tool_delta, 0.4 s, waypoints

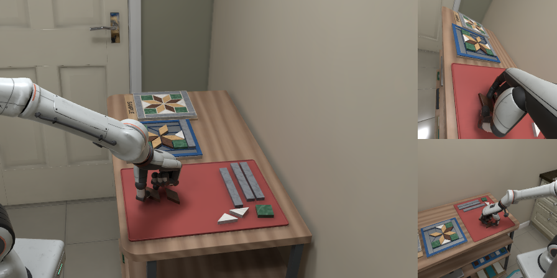R -111 875 1160, 0 100 0, 50 0 87, 12, tips 25 42 155, 25 89 157, 9 61 94, -14 58 84, -30 57 76. Base. Camera 891, 3 50 86, 100 -6 0

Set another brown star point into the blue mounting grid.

R518525470500500500488t501508497i501493497m500501496r499501497l500501497
